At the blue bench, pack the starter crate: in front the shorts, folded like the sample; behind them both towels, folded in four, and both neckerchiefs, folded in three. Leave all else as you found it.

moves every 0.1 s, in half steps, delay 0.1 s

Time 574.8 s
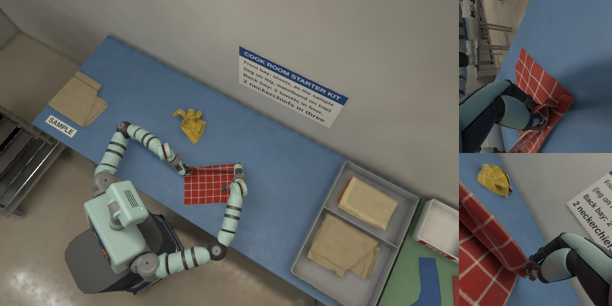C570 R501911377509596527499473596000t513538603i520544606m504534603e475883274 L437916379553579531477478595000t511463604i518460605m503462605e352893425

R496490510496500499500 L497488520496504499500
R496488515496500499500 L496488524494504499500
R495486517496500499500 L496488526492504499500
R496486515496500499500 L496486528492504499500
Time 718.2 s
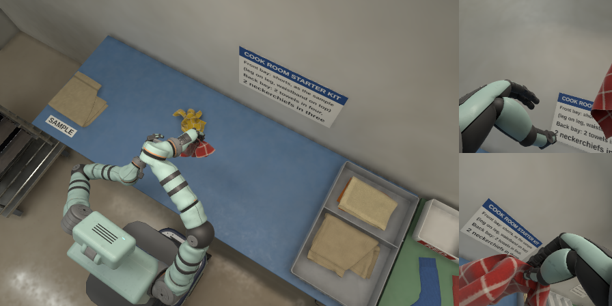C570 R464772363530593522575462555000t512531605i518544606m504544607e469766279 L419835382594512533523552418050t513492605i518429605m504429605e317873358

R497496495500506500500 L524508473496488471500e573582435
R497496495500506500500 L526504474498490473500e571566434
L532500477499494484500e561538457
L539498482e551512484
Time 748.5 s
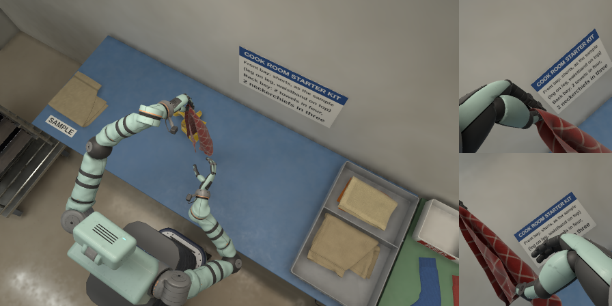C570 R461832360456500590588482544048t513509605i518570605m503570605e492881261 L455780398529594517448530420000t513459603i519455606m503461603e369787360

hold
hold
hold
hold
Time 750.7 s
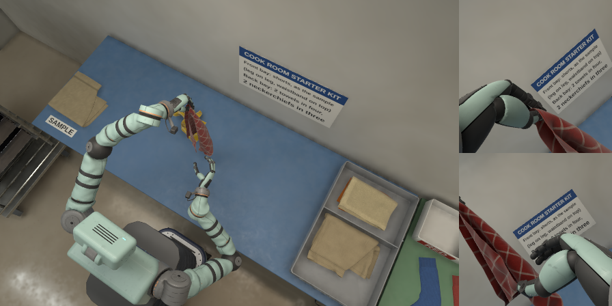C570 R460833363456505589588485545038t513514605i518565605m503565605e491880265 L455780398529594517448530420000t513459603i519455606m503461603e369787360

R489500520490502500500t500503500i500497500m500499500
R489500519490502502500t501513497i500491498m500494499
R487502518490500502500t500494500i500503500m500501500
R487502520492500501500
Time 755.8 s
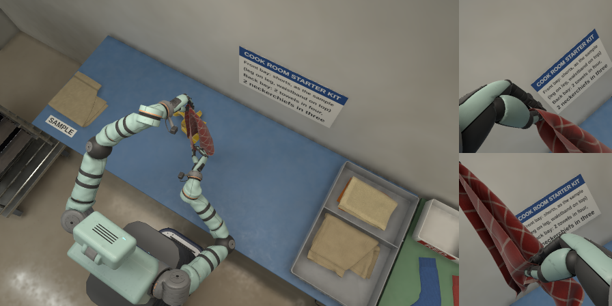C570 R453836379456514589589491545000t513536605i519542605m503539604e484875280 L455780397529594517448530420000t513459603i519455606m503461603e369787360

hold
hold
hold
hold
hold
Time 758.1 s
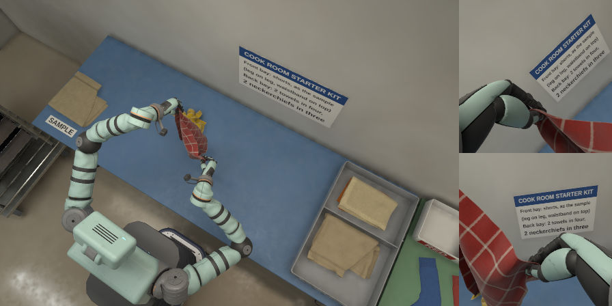C570 R464831364456562565578490562000t514538604i519543606m504538604e504850275 L442793400524596516445527421000t513459603i519455606m503461603e353795369

R512482490487492480500t504533479 L480516499
R511480492487492480500 L482516497499500504500
R511480492487492478500 L482516497499500504500
R511480492487492478500 L482516499499500504500
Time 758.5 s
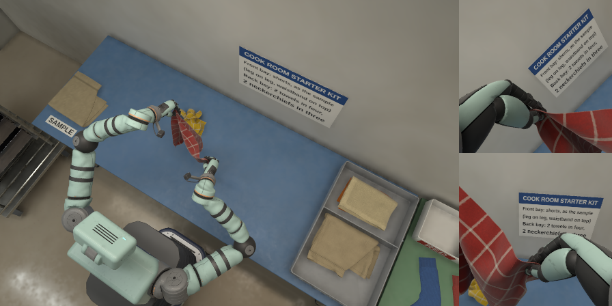C570 R467828362462573556573486567000t514538604i519543606m504538604e506843275 L438796400522596516444526421000t513459603i519455606m503461603e350797370

R511480494487492480500 L484516498501500504500
R513480496487492480500 L484516498501500504500
R513478496487492480500 L484514498499500504500
R512478498487492478500 L484514498499500504500
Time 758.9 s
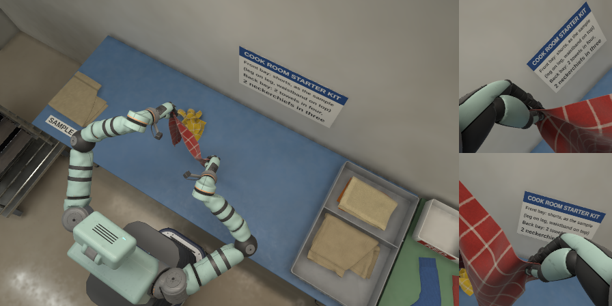C570 R470825361472584547565481573000t514538604i519543606m504538604e507835276 L435801401519597517443525421000t513459603i519455606m503461603e347798371

R512478500487492478500 L484516498499500504500
R512476502487492480500 L485516496499500504500
R514476502487492480500 L485514496
R514476504487492478500 L485514496501500504500
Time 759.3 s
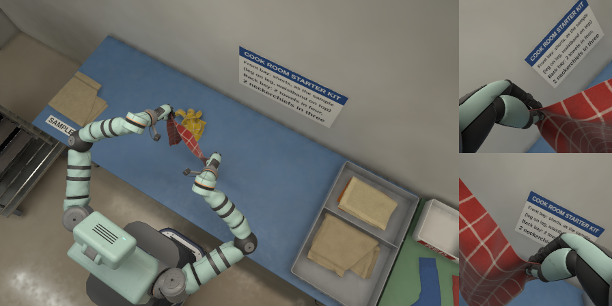C570 R474821361483592536557479579000t514538604i519543606m504538604e506827278 L432805400517597516443523421000t513459603i519455606m503461603e343800372

R511476506489492478500 L486516496
R511474506489492480500 L489516494499500504500
R511474508487490480500 L487514494499500504500
R511476510487492478500 L487512494499500504500
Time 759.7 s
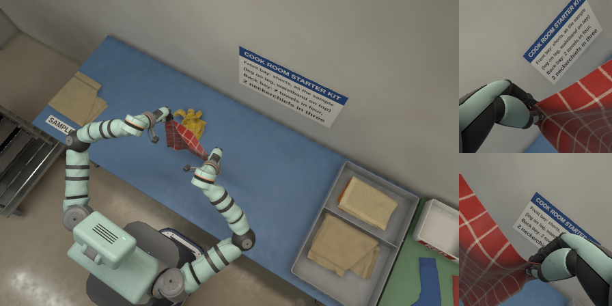C570 R477816363496596527549478585000t514538604i519543606m504538604e504821281 L429809400515598516442522422000t513459603i519455606m503461603e340801372

R509480507491494482500 L491510495
R505484505494496489500 L495508495500500502500
R502490502497498493500
hold
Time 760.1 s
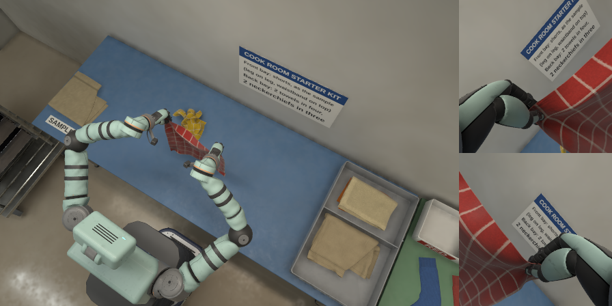C570 R480812365508598519542480589000t513538604i519543606m504538604e501816284 L427812399513598516442521421000t513459603i519455606m503461603e338802373

hold
hold
hold
hold
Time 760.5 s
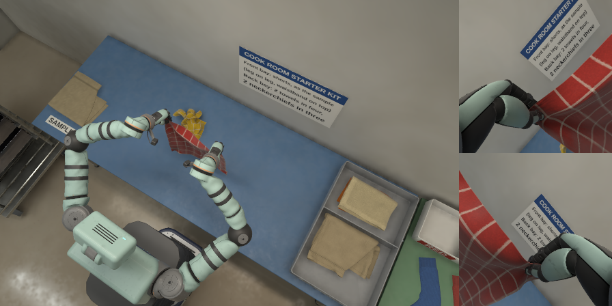C570 R480812365509598519541479589000t513538604i519543606m504538604e501815284 L427812399513598516442520421000t513459603i519455606m503461603e338802373

R501496496
hold
hold
L498496498502500500500
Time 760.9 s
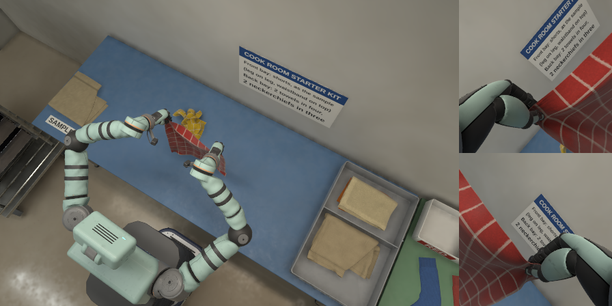C570 R480812365509598519541479589000t513538604i519543606m504538604e501815284 L427812399513598516442520421000t513459603i519455606m503461603e338802373

hold
hold
hold
L499498496
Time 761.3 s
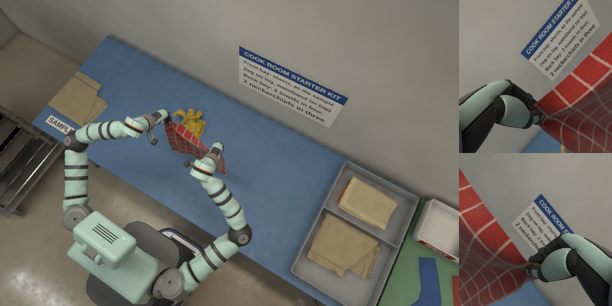C570 R480812365509598519541479589000t513538604i519543606m504538604e501815284 L427812399513598517442521422000t513459603i519455606m503461603e338802373

hold
hold
hold
L498496498
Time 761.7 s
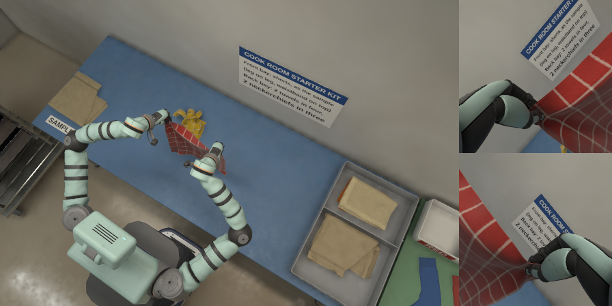C570 R480812365509598519541479589000t513538604i519543606m504538604e501815284 L427812399513598517442521422000t513459603i519455606m503461603e338802373

hold
hold
hold
hold
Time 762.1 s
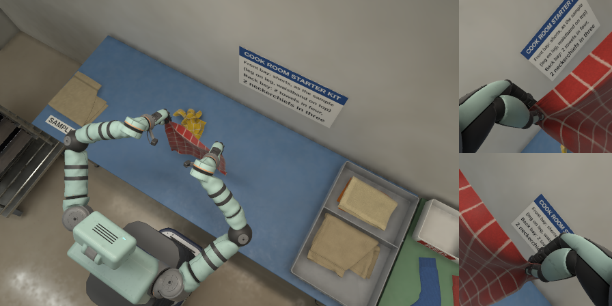C570 R480812365509598519541479589000t513538604i519543606m504538604e501815284 L427812399513598517442521422000t513459603i519455606m503461603e338802373

hold
hold
hold
hold
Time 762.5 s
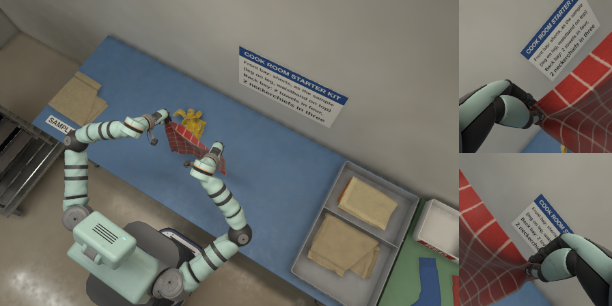C570 R480812365509598519541479589000t513538604i519543606m504538604e501815284 L427812399513598517442521422000t513459603i519455606m503461603e338802373

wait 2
R499496496
Re497510508 Le506504501
Re496512510 L499494496e508508501
R498496498e499508508 Le508510501
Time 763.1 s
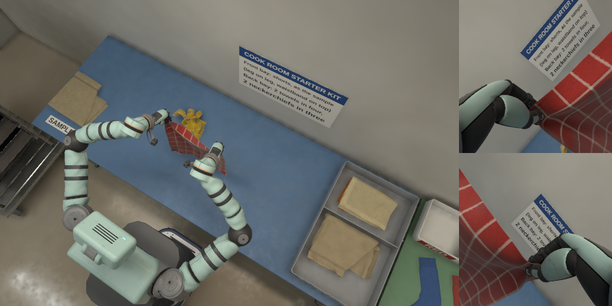C570 R480812365509598519541479589000t513538604i519543606m504538604e501816285 L427812399513598517442521422000t513459603i519455606m503461603e338803373

Re499506508 Le510512502
Re498510510 Le510514504
Re498510510 Le512516504
R497494495e498510512 L499494496e514518502
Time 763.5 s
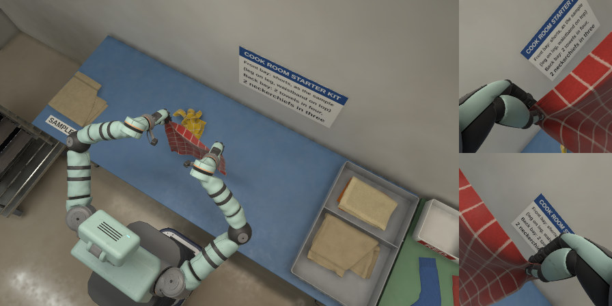C570 R480812365509598519541479589000t513538604i519543606m504538604e501818286 L427812399513598517442521422000t513459603i519455606m503461603e340805373

Re498514514 Le515522504
Re496514514 Le516520502
Re496512514 Le516520502
Re496516515 Le517526505
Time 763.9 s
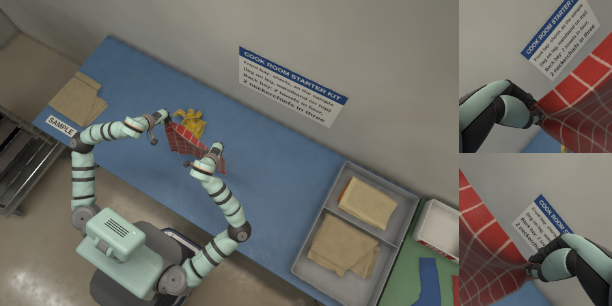C570 R480812365509598519541479589000t513538604i519543606m504538604e500820288 L427812399513598517442521422000t513459603i519455606m503461603e342809373

R499492496e496514514 Le518522503
Re496514514 L497494495e518522503
Re494516515 Le520524503
Re494516515 Le522524503
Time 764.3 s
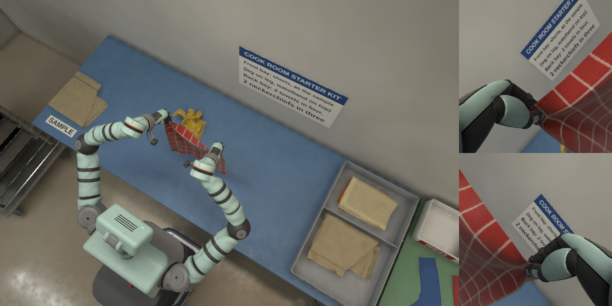C570 R480812365509598519541479589000t513538604i519543606m504538604e499823291 L427812399512598517442521422000t513459603i519455606m503461603e345814374

Re494516515 Le522524503
Re494516513 Le520522501
R499498496e492518515 Le522524501
Re491520517 Le526526502
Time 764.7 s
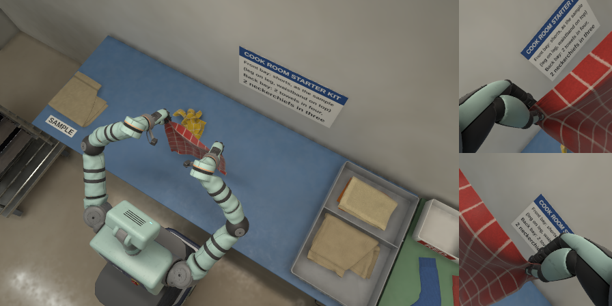C570 R480811365509598519541479589000t513538604i519543606m504538604e498825293 L427812399513598517442521422000t513459603i519455606m503461603e348819375

Re489518517 L500498498e524524502
R496498497e490516515 Le522522499
Re492516513 L499498496e520518499
R499498496e494514511 L499498496e516516501
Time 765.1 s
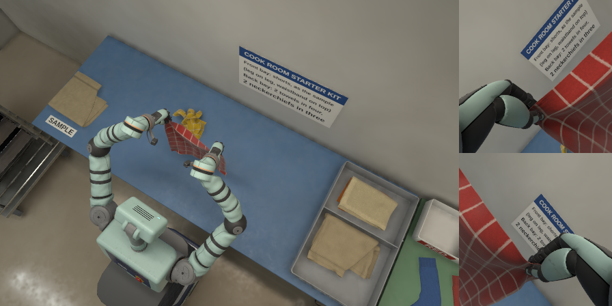C570 R480812365509598519541479589000t513538604i519543606m504538604e496829296 L427812399513598517441521422000t513459603i519455606m503461603e353824375

Re497510508 Le512512500
R498500498
R500500498 L500500498
hold
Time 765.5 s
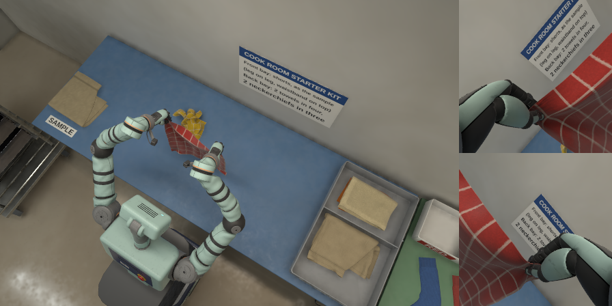C570 R480812365509598519541479589000t513538604i519543606m504538604e495830297 L427812399513598517442521422000t513459603i519455606m503461603e355825374

hold
hold
hold
R502506500505500497500 L500506500504500499500
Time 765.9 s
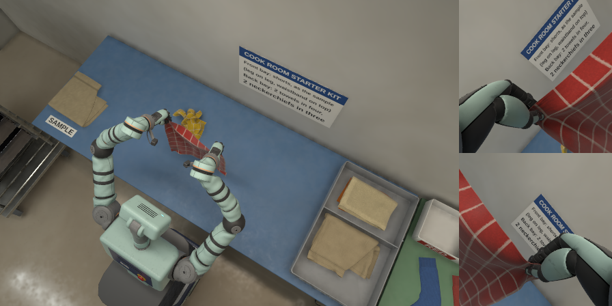C570 R480812365509598519541479589000t513538604i519543606m504538604e495830297 L427812399513598517442521422000t513459603i519455606m503461603e355826374

R506514503509500493500 L502514500511500496500
R508516503511502494500 L504516501513502494500
R506516503511502494500 L504516503511502494500
R506516501511502494500 L502514500511500496500
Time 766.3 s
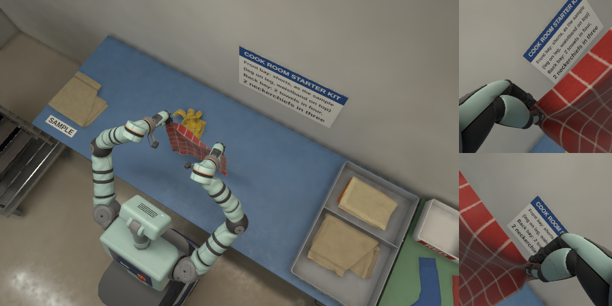C570 R481815366513596525541472587000t513538604i519543606m504538604e498834297 L428815400516596524442529424000t513459603i519455606m503461603e352828376

R506516501511502494500 L502514500513500496500
R506516501511502494500 L504516501513502494500
R508516503511502492500 L504516501511502494500
R508514503511502492500 L504516503511502494500
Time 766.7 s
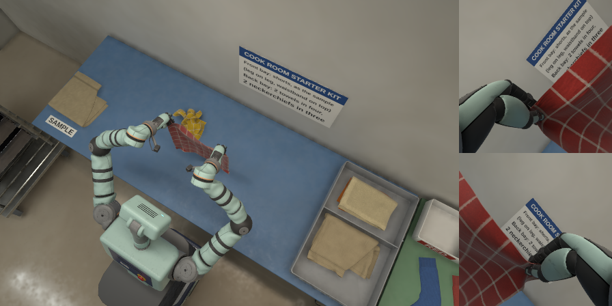C570 R483819367518592534540462583000t513538604i519543606m504537604e502839297 L429819401520592533443538428000t513459603i519456606m503461603e349833379

R506514503513502494500 L504516501511500494500
R506516503513502494500 L502514500511500494500
R508516501511502494500e511536508 L502514500513502496500
R508516501511502494500 L504516501513502496500
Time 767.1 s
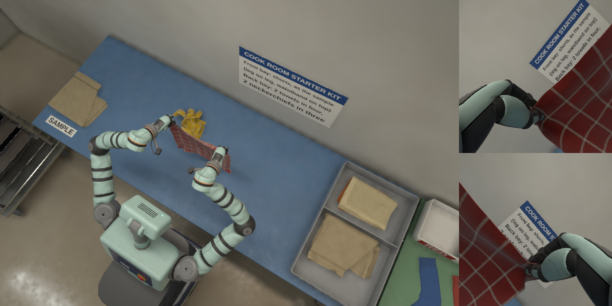C570 R485823369524587543539451578000t513538604i519543606m504537604e506847297 L430823402525587542444548433000t513459603i519456606m503461603e346838382

R506514503511502494500 L504514503511500494500
R502506500 L502506500507500495500
R498502498502500498500
hold
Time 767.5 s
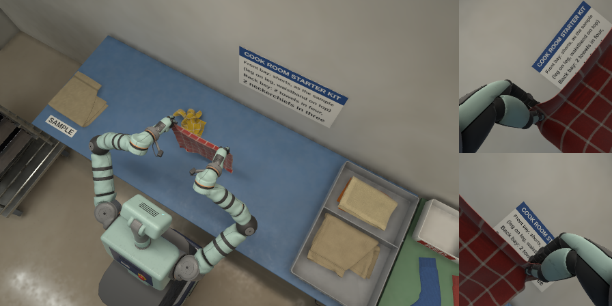C570 R486825370527584547538446575000t513538604i519543606m504537604e508851297 L431825403528584546446554436000t513459603i519456606m503461603e345841383

hold
hold
hold
hold
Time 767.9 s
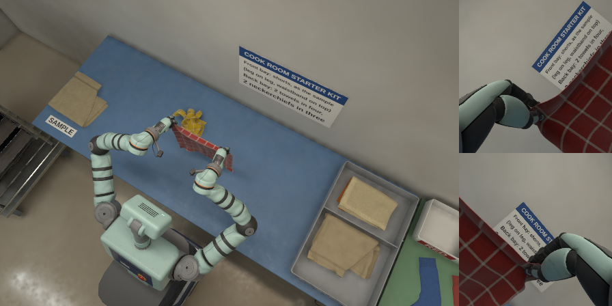C570 R486825370527584547538446575000t513538604i519543606m504537604e508851297 L431825403528584546445553435000t513459603i519456606m503461603e345841383

hold
R499496496
hold
L500498498
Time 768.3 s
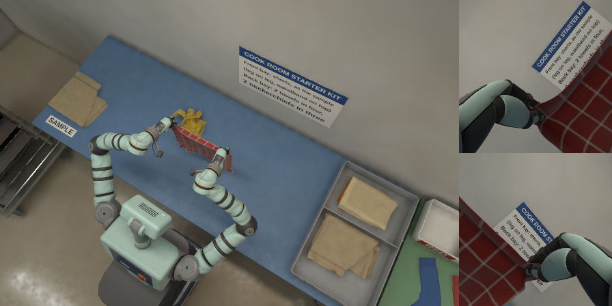C570 R486825370527584547538446575000t513538604i519543606m504537604e508851297 L431825403528584546445553435000t513459603i519456606m503461603e345841383

hold
hold
hold
hold
hold
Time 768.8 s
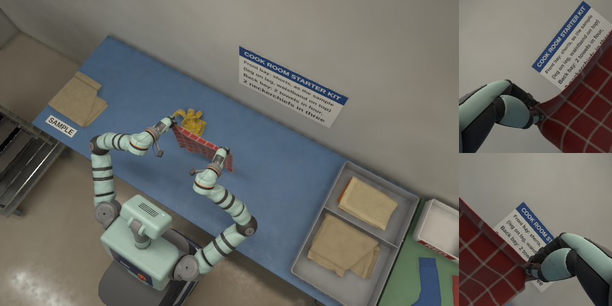C570 R487825370527584547538446575000t513538604i519543606m504537604e508851297 L431825403528584546445553435000t513459603i519456606m503461603e345841383

hold
hold
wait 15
B500499500
B501495500
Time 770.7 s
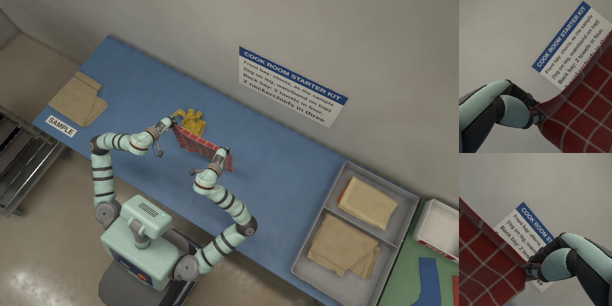C570 R486825370527584547538446575000t513538604i519543606m504537604e508851297 L431825403528584546445553435000t513459603i519456606m503461603e345841383

B502488500
B502482500
B503476500
B504469500
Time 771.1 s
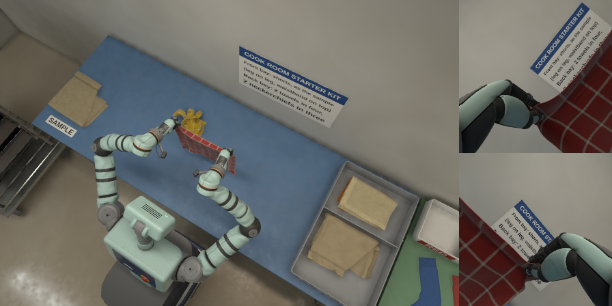C570 R492825368528584547538446575000t513538604i519543606m504537604e512851295 L436825401528584546446553435000t513459603i519456606m503461603e349841381

B505463500
B506458500
B506454500
B506449500
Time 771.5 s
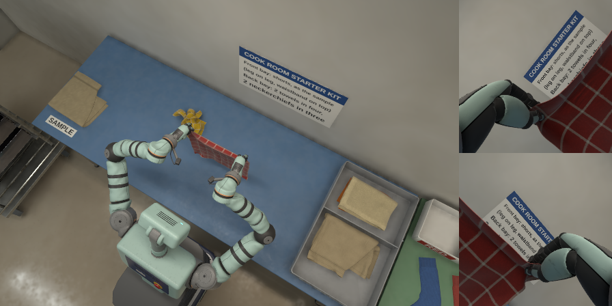C570 R507825360527584547538446575000t513538604i519543606m504537604e527851288 L452825394528584546446553435000t513459603i519456606m503461603e364841375

B507444499
L501496492502500500500 B508441499
L503496494 B509437500
B509434500
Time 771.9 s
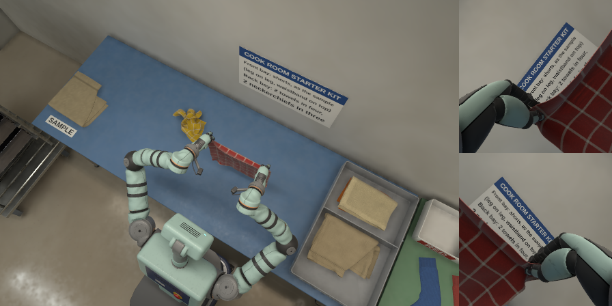C570 R534825348528584547538446575000t513538604i519543606m504537604e556851275 L478825381528584547445554436000t513459603i519456606m503461603e393841362

B509433500
B509431500
B509429500
B509429499
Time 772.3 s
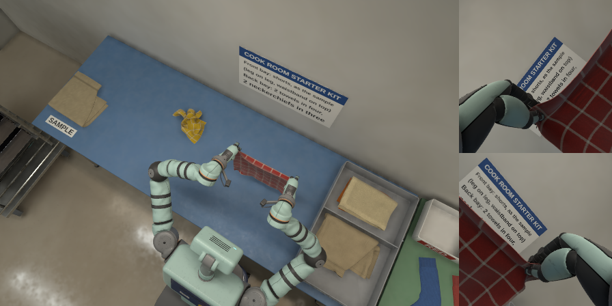C570 R559825337527584547538446575000t513538604i519543606m504537604e576851266 L503825371528584547445554436000t513459603i519456606m503461603e414841352

B510429499
L500498498 B510430500
B509431500
B508434500
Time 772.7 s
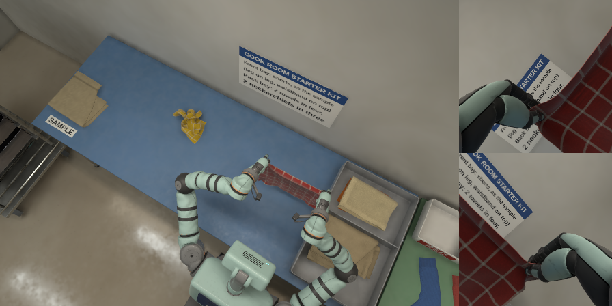C570 R588825324527584547538446575000t513538604i519543606m504537604e606851253 L533825357528584547445554436000t513459603i519456606m503461603e443841339

B508436500
B508439500
B508442499
B508446499
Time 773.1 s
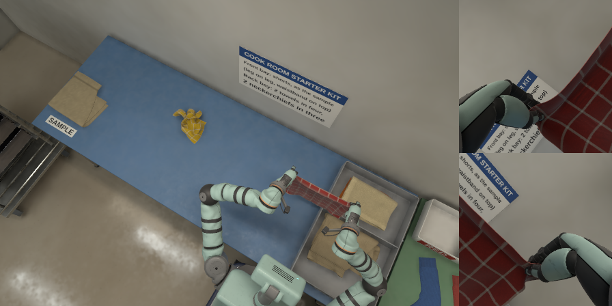C570 R614825312527584547538446575000t513538604i519543606m504537604e632851241 L558825345528584547445554436000t513459603i519456606m503461603e469841327

B507451500
B506456500
B505461500
B504466500
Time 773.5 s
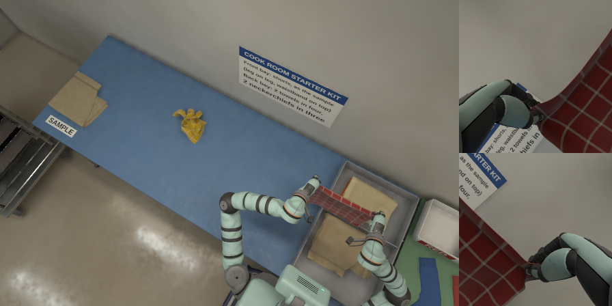C570 R634825303527584547538446575000t513538604i519543606m504537604e652851231 L578825337528584547445554436000t513459603i519456606m503461603e490841318

B503472500
B503478500
B502485500
B501491500
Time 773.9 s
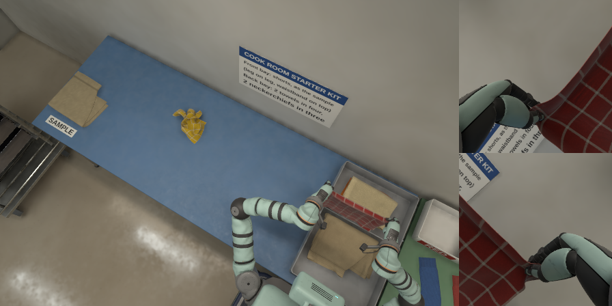C570 R645825298527584547538446575000t513538604i519543606m504537604e664851226 L589825331528584547445554436000t513459603i519456606m503461603e502841313

hold
hold
hold
hold
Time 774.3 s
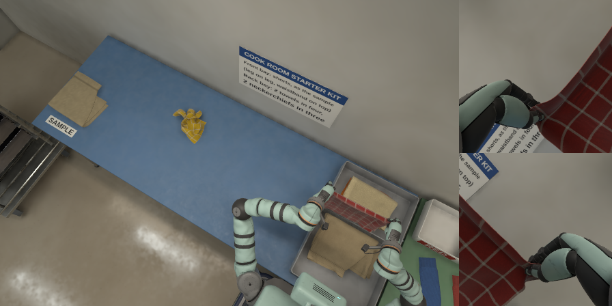C570 R645825298528584547538446575000t513538604i519543606m504537604e666851225 L589825331528584547445554436000t513459603i519456606m503461603e504841312

hold
hold
hold
hold
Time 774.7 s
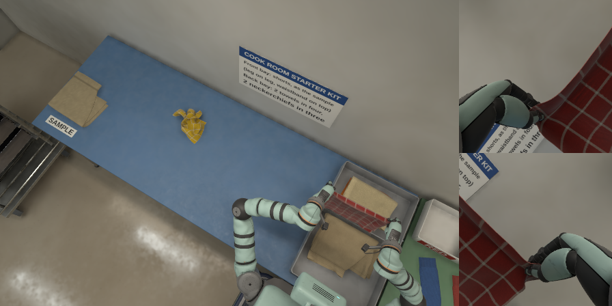C570 R645825298528584547538446575000t513538604i519543606m504537604e666851225 L590825331528584547445554436000t513459603i519456606m503461603e504841312

hold
hold
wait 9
R508498499 L508496499
R518498503 L518498503
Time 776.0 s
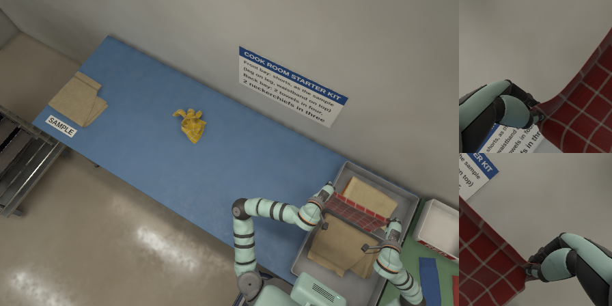C570 R646825298528584547538446575000t513538604i519543606m504537604e666851225 L590825331528584547445554436000t513459603i519456606m503461603e505841312

R527498508 L527498508502500500500
R535498511502502498500 L535498510
R539498512 L539498510502502498500
R539498512504500499500 L539498512
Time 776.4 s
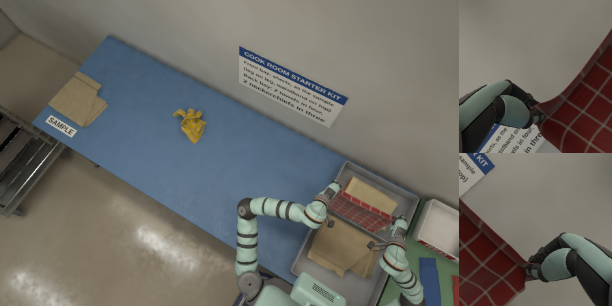C570 R652825300528584547538445574000t513538604i519543606m504537604e667853225 L597825334528584547445554436000t513459603i519456606m503461603e509841312

R537498512 L536498514504500499500
R535498511 L535498511
R534500513502502498500 L534500513502502498500
R534500515 L534500513502502498500
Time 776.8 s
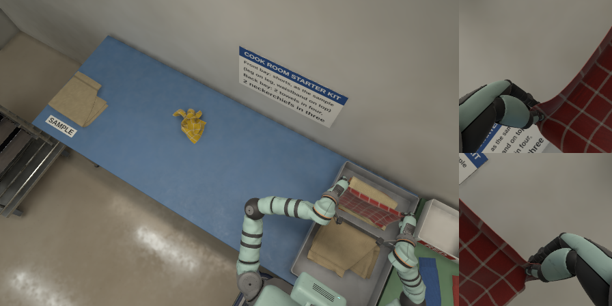C570 R662826304529583548538444573000t513538604i519543606m504537604e669857224 L606826338529583548444555438000t513459603i519456606m503461603e518843312

R532500515 L532500515
R532500515502500498500 L532498515504500499500
R532500517504500499500 L532500517
R532500517 L532500517
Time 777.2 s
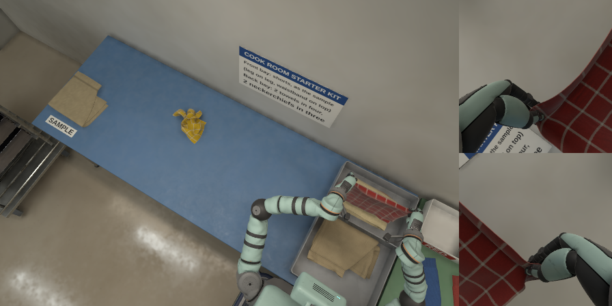C570 R669826308529582549538443573000t513538604i519543606m504537604e669858224 L613826341529582549445557439000t513459603i519456606m503461603e523843312

R529500519 L529500519502502498500
R527500520502502498500 L527500518504502499500
R527500520504502499500 L527502520
R527502520504500499500 L527502520504500499500
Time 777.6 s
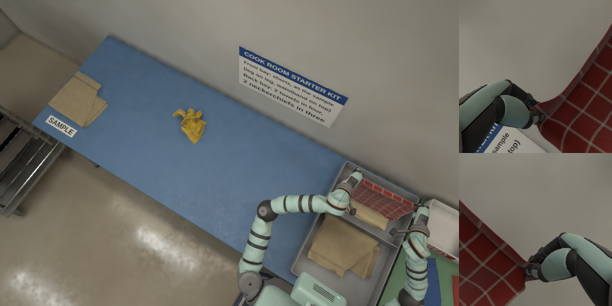C570 R676827313530581550539442571000t513538604i519543606m504537604e668859226 L620827346530581550444557440000t513459603i519456606m503461603e530844311

R527504520505500497500 L527502520505500497500
R527504522505500497500 L525502522505500497500
R525504522505500497500 L525506522505500497500
R525506522505500497500 L525506522505500497500
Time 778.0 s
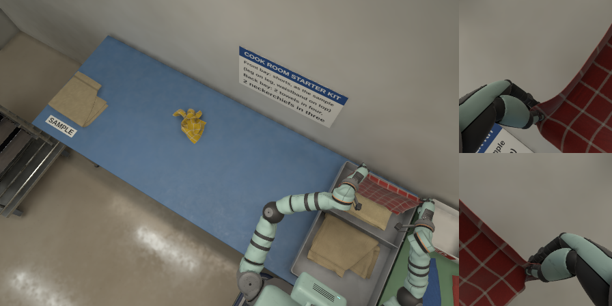C570 R683828319531579552537439570000t513538604i519543606m504537604e668860227 L627828352531579552445560442000t513459603i519456606m503461603e535845309

R525508522505500497500 L525508522505500497500
R525508522505500497500 L527508522505500497500
R525508522505500497500 L525510524505500497500
R525510524506500499500 L525510522505500497500
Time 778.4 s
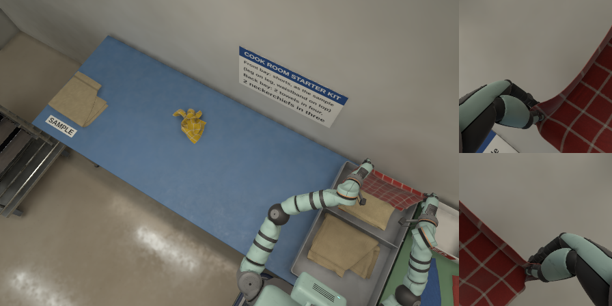C570 R690831325533577555536436568000t513538604i519543606m504537604e666861229 L634831358532577555446563444000t513459603i519456606m504461603e543847307

R525512524506500499500 L525512522505500497500
R525512522505502497500 L523512524507500497500
R523512524505502497500 L523512524
R521510523505500497500 L523512524505500497500
